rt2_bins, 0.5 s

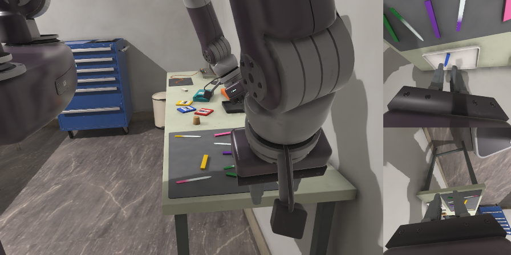R 403 -252 155, 24 44 -86, -95 29 -11, 30. L 598 132 98, 42 -33 -84, 62 78 0, 20. Base. Camera 216 -534 385, 25 89 -38, 96 -29 -5

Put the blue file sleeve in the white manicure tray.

0 128 128 128 128 128 128 174 92 153 161 128 128 128 202 128 128 128
